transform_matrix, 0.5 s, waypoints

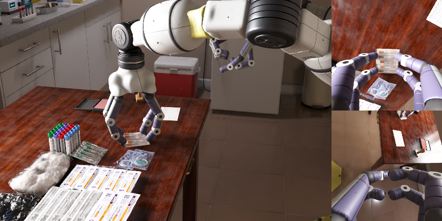R 629 138 119, 24 57 -79, 89 19 41, 0, tips 0 0 234, 29 18 173, -29 18 173, -29 -18 173. L 712 692 24, 0 0 -100, -70 -71 0, 54, tips 29 38 233, 29 -42 234, -29 -43 234, -29 46 234. Camera -49 1769 660, 47 -79 -39, -86 -51 0
right matrix: -0.386 0.892 0.235 0.629 0.797 0.194 0.573 0.138 0.465 0.408 -0.785 0.119; gripper: 0.000; thumb: 0.000 0.000 0.234; index: 0.029 0.018 0.173; middle: -0.029 0.018 0.173; ring: -0.029 -0.018 0.173
left matrix: 0.712 -0.702 -0.001 0.712 -0.702 -0.712 0.002 0.692 -0.002 -0.001 -1.000 0.024; gripper: 0.054; thumb: 0.029 0.038 0.233; index: 0.029 -0.042 0.234; middle: -0.029 -0.043 0.234; ring: -0.029 0.046 0.234

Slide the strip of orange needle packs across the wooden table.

right matrix: -0.379 0.894 0.238 0.630 0.798 0.186 0.573 0.137 0.468 0.407 -0.784 0.119; index: 0.029 0.018 0.174; middle: -0.029 0.018 0.174; ring: -0.029 -0.018 0.174
left matrix: 0.558 -0.830 -0.001 0.648 -0.830 -0.558 0.001 0.636 -0.002 0.001 -1.000 0.023; gripper: 0.039; index: 0.029 -0.034 0.232; middle: -0.029 -0.034 0.233; ring: -0.029 0.034 0.232
